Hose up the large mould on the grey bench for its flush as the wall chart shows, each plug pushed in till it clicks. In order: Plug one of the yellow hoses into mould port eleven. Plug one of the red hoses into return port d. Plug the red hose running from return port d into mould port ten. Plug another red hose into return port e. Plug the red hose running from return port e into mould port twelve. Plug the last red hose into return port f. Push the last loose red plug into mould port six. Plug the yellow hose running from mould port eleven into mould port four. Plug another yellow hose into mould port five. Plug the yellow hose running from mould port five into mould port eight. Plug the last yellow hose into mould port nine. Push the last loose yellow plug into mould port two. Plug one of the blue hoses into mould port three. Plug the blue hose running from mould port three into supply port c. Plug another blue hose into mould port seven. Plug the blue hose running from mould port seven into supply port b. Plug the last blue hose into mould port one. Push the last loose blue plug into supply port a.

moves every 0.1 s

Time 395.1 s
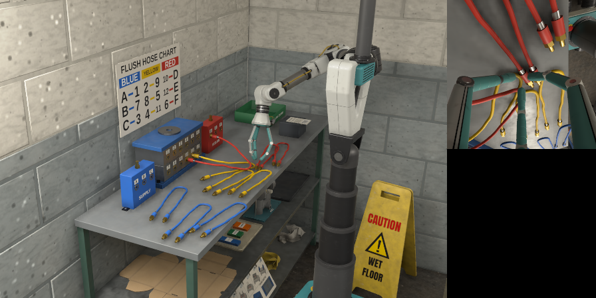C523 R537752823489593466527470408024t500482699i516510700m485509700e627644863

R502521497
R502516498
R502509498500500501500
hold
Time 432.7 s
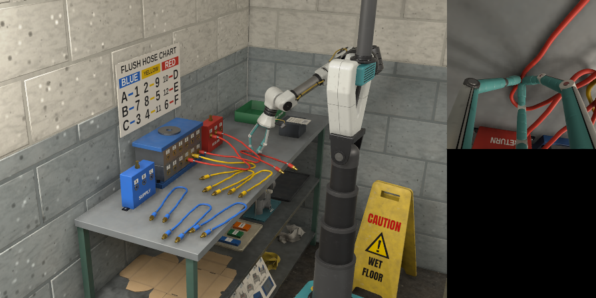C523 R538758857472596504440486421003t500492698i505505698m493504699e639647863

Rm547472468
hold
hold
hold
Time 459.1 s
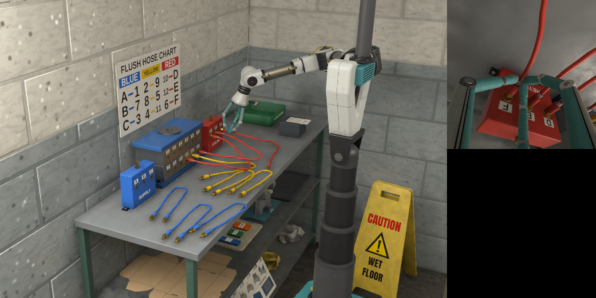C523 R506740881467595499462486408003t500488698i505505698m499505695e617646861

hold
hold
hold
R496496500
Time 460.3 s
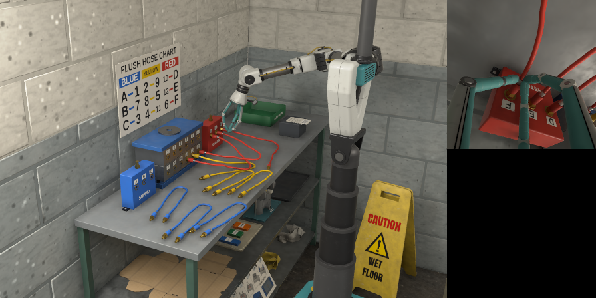C523 R505739882469595498462486409005t500488698i507505698m502505695e613646860

Rt500536483
Rm532475477
hold
hold
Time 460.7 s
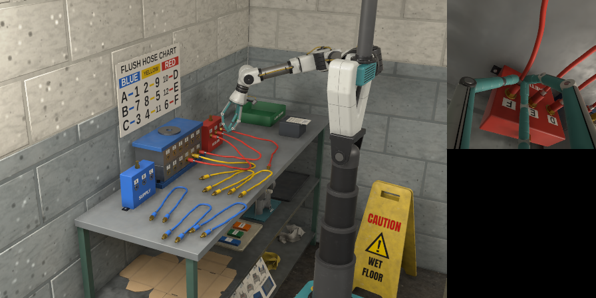C523 R505739883469595499462486409005t500488697i507505698m502505695e612646860

R494496500501499502500t500531486i461476475m527478481
R499497499t500510495i484490490m505491495e506497502
R502498498t500486501i512506500m478507504
R504498497t500477502i523512501m468513505
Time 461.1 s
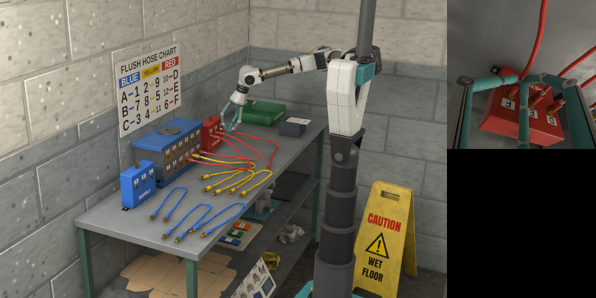C523 R505739882468595499462486408013t500483697i511507697m497507695e614645860

R505496497t500474503i527514502m468513505
R507494497t500485501i516509501m480509502
R508483496500499500500t500497500i504503500m491503500
R509473492501497500500t500502500m494501500
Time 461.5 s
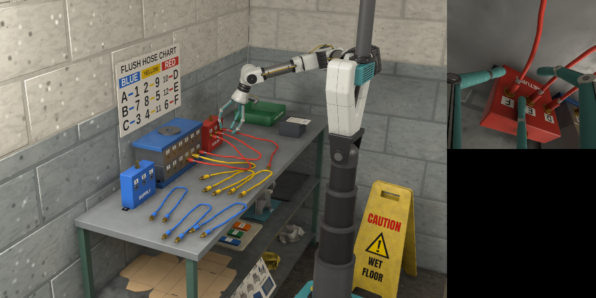C523 R506737882467595499463486408061t500462699i532518699m469518699e617644861

R517475480502486498500t500503500
R527483467503475497500i499499500m501500500
R534492455503465496500m503499500
R538497449503460497500e526491505
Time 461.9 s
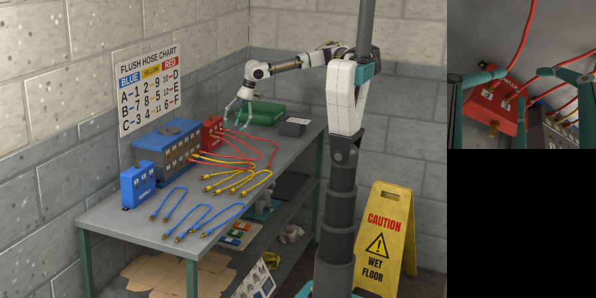C523 R513731874470595495483490402059t500465699i531518699m468518699e624641863

R540500446503457497500
R541501444502456498500
R541502443501456499500
R541502444501456500500
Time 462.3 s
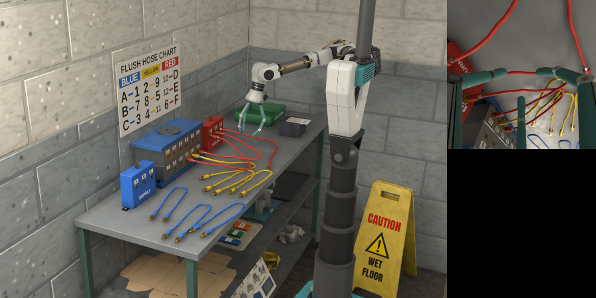C523 R528732853478596484536493407058t500465699i531518699m469517699e632639864

R541502444500456501500
R540502444499456502500
R540502444498456503500e519497500
R540504444497456504500
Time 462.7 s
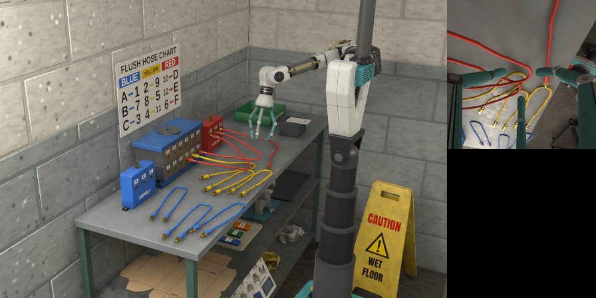C523 R539733837485596476572494430058t500465699i531518699m469517699e639639864

R539510447496458505500
R535517452496460506500
R525525466496469505500
R514529480497479503500
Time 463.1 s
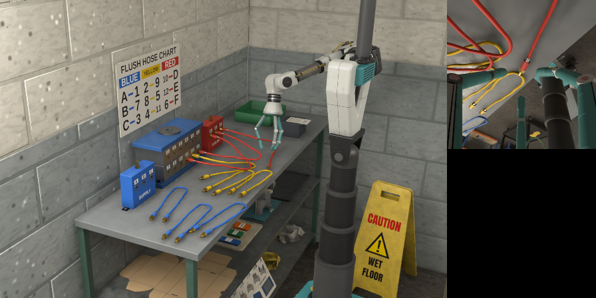C523 R551739821492594467596498471058t500465699i531518699m469517699e642641864

R505523491
hold
hold
hold
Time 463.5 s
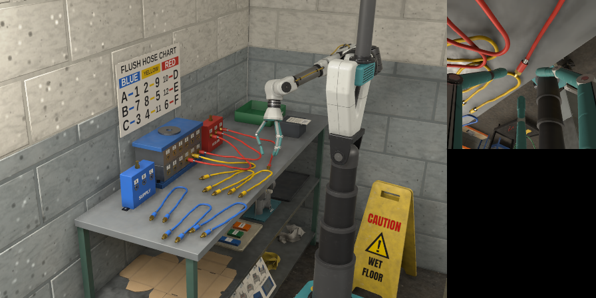C523 R552744820494593465597498477058t500465699i531518699m469517699e641643863

hold
hold
hold
R501505501499500501500t500503500i498499500m502499500
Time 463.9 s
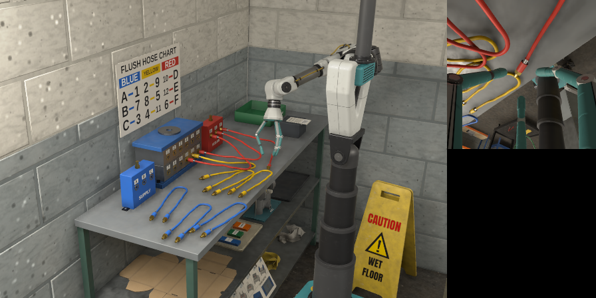C523 R552744820494593465597498477058t500465699i531518699m469517699e641643863

R502510503498499501500t500505500i496498500m504498500
R503518504498499501500m504498500
R502523504498499501500t500505500i496498500m504498500
R501525503498499501500t500505500i496498500m504498500
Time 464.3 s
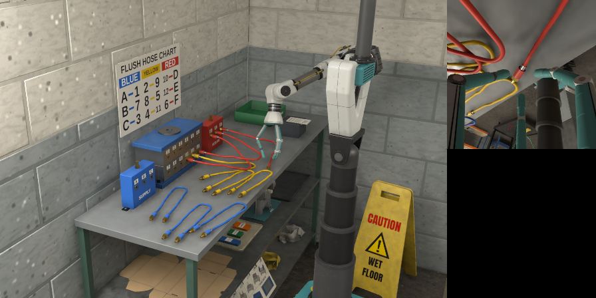C523 R553750821493593463598499478047t500471699i526515699m474515699e641645863

R500525502t500505500i496498500m504498500
R500521501t500505500i496498500m504498500e494506499
R500516499t500505500i496498500m504498500
R500510499t500505500i496498500m504498500
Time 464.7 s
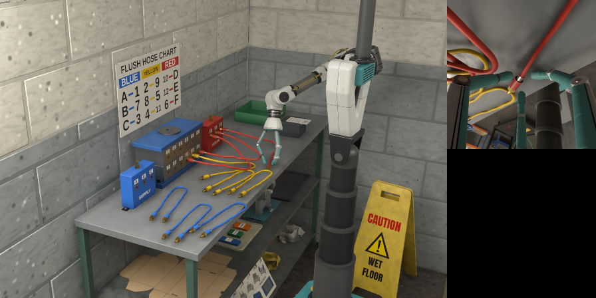C523 R552757822493592462598499479035t500478699i521513699m479512699e639648863

R499507499t500505500i496498500m504498500
R500506498t500505500i498498501m504498500
R500506498t500505500i499497501m504498500
R500505498t500505500i500497502m504498500
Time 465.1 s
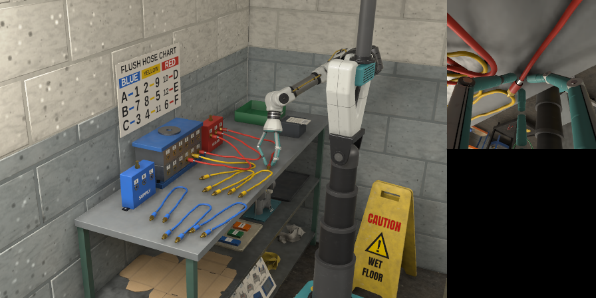C523 R552758822493592462598499479023t500483699i513510698m483510699e638648862

R500505497t500505500i500497502m504498500
Rt500505500i501498502m504497500
Rt500499500i501498502m499499500
Ri501498502
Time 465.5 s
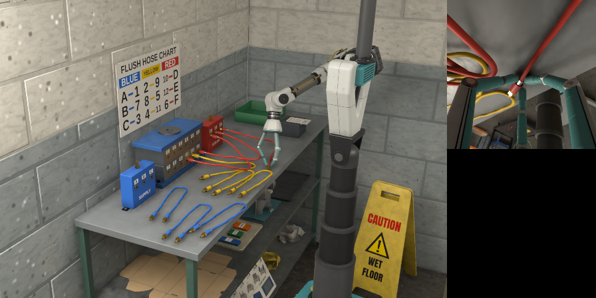C523 R552758822492592462598499479015t500487699i508507697m485510700e638649862

Rt500501500i505500502m501498500
Rt500516495i488491495m519488493
Rt500530487i472481484m537478481
Rt500539480i460474474m547471471
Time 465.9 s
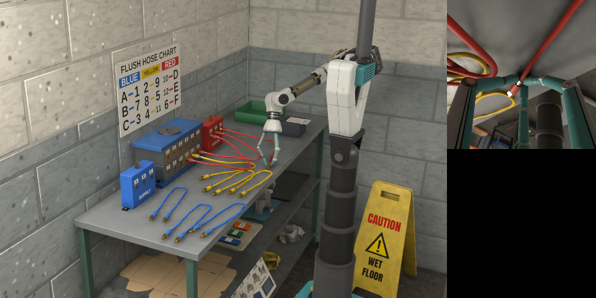C523 R552759822492592462598500479004t500489698i506506697m498507695e638649862

Rm538472474
R502501498t500537482m533475477
hold
hold
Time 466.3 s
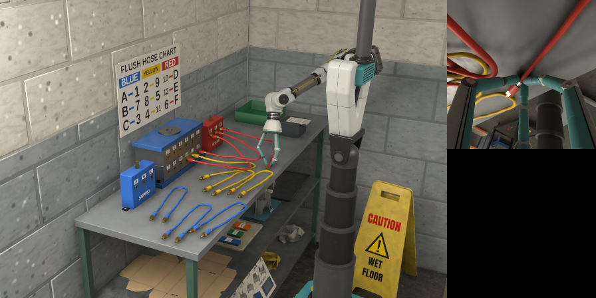C523 R552759822492592462598500479004t500490698i505506696m499507695e638649862

R502488498500504498500
R502474498501509497500
R500455498502515497500t500534484i465477478m530477480
R497443497503520496500t500527489i473482486m521482488
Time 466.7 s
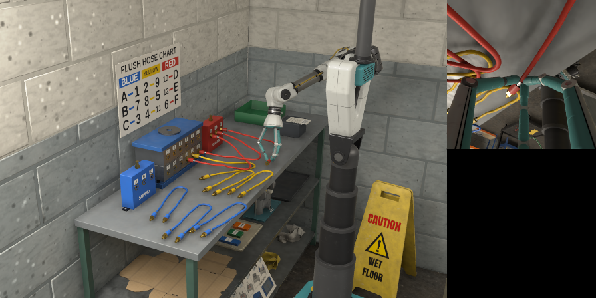C523 R552750822491593464595497468004t500490698i506506696m499507695e640647863

R486441498504528495500t500526489
R473447497504534494500
R459459498504539495500e481490502
R450471498503542495500e469496501
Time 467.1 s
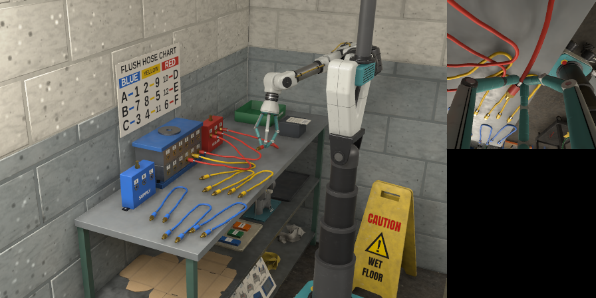C523 R542735822484595473576494436005t500489698i506506697m499507695e641642864

R444480498502543497500e464499500
R442485498502544498500e461505498
R441488498501544499500e459507496
R440489498500544501500
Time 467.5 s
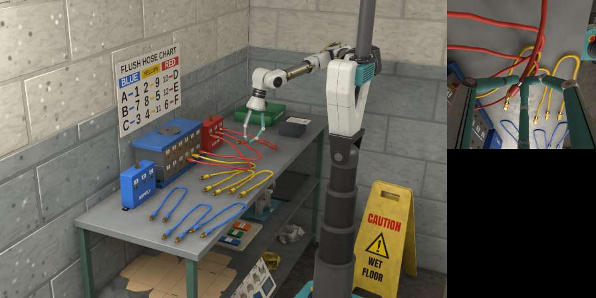C523 R523730823477596484538494408005t500489698i506506697m499507695e627642863

R440490498499544502500i473482485
R440490498498544504500
R440490498497543505500
R442492498496543506500
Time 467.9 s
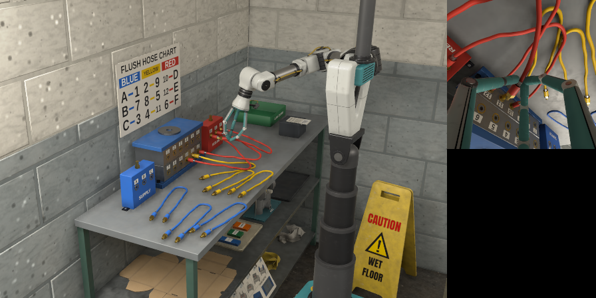C523 R506728824469595494497492400005t500489698i506506697m499507695e613646860

R447496498496539506500t500530486i468479481m525479484
R455502499496534506500t500534484i464477478m529477481
R465507501498523505500t500533485i466478479m528478482
R475508504499513504500t500529488i470480483m523480486
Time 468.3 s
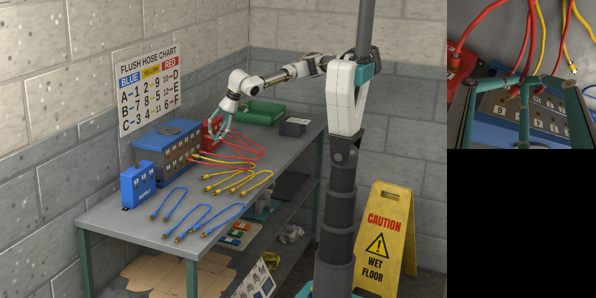C523 R490728825463593503460487409004t500490698i506506697m499507695e602652855

R485506503500506502500t500527489i473482485m520482488
R493503502t500530487i468479482m525479485
Rt500534484i464477478m529477481
Rt500538481i460475474m533475477
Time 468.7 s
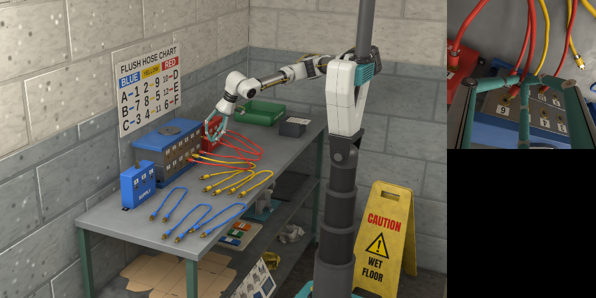C523 R486730827462592505456486411004t500490698i506506697m500507695e599653854

hold
hold
R498499500
R496500502
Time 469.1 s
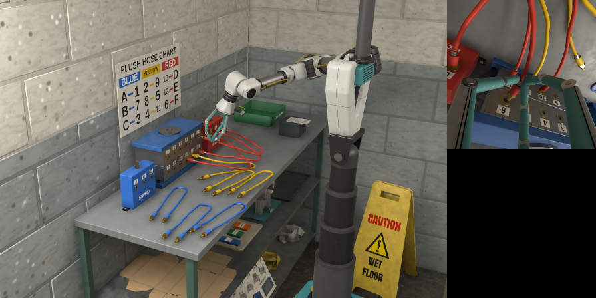C523 R486730827462592505456486411004t500490698i506506697m500507695e599653854

R494501503
R494501504
R494501503
R494501501e496497499
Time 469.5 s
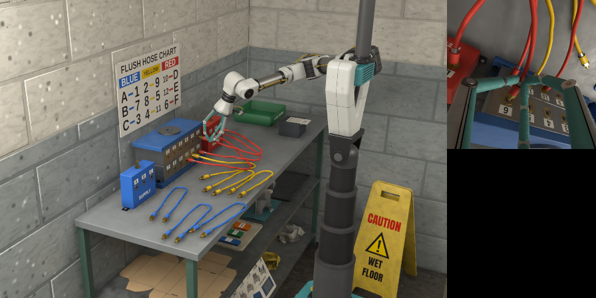C523 R484731828462592505456486411004t500490698i506506697m500507695e598654853

R494501500
R495501499
R495501499
R495500500
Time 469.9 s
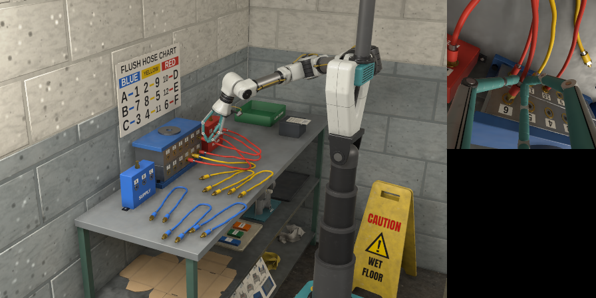C523 R482732829462592505456486411004t500490698i506506697m500507695e596653853

R495498501499500498500t500534484i464477478m529477481
R494495502498500496500t500528488i471481484m522481487
R493493503498500495500t500532485i466478480m526478483
R493492503498500495500t500536483i462476476m530476480
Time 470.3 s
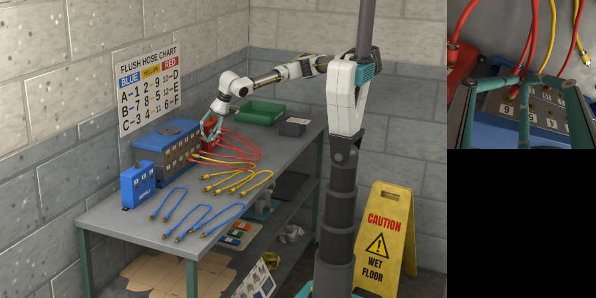C523 R481731829466594503455486412005t500489698i507506697m500507695e594652852

R494493503498500496500t500538482i460475474m532475478
hold
hold
hold
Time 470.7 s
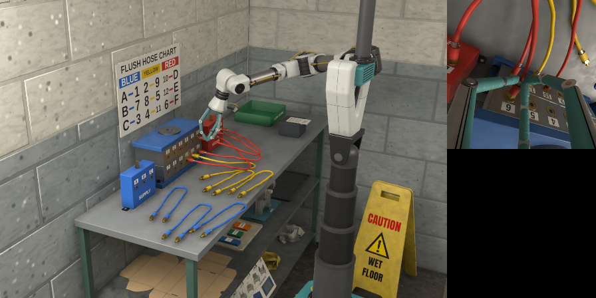C523 R480730830469595501455486412004t500490698i507506697m500507695e591650851

hold
R496497500
R495497500
R493497501
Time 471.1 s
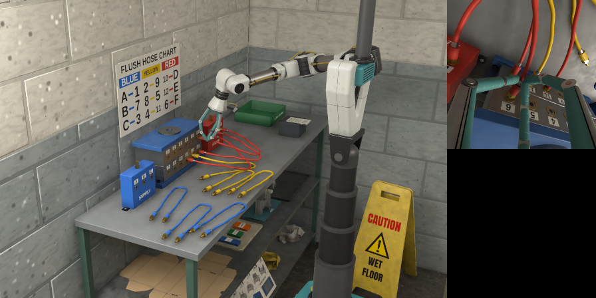C523 R480730830469595501455486412004t500490698i507506697m501507695e591650851

R491496503
R489496504
R488495505i459475474
R486495505
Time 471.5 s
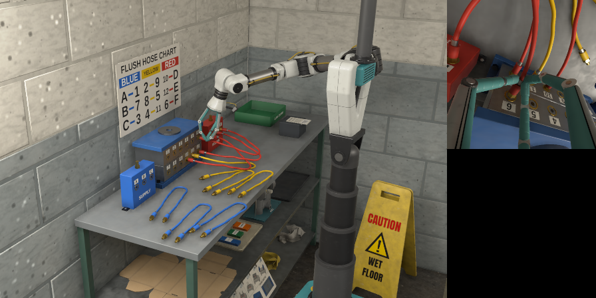C523 R479730830470595501455486412005t500489698i508505697m502506694e590650850

R485494506
R487496504t500538481
hold
hold
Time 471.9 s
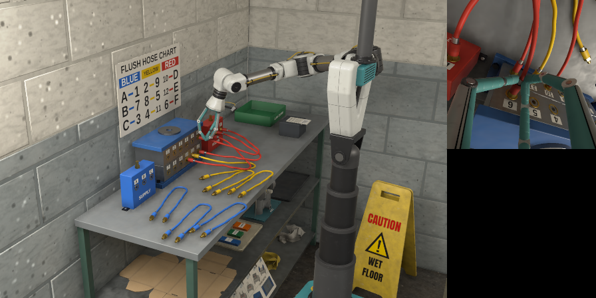C523 R478730831470595500455486412005t500489698i508505697m503506694e588650849

hold
R494497501t500537482i458476474m529477479
R498498499t500524489i472483484m516485489
R501499498501499502500t500497498i499499498m490500501
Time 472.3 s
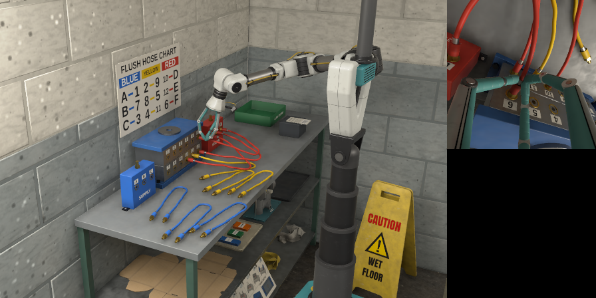C523 R479730831469595501455486412006t500489698i508505697m502506694e589650850

R503499497t500478501i520511502m470511505
R505499497t500475502i524514503m469512506
R506497498t500476502i523513503m469511505
R507489496t500493501i509505501
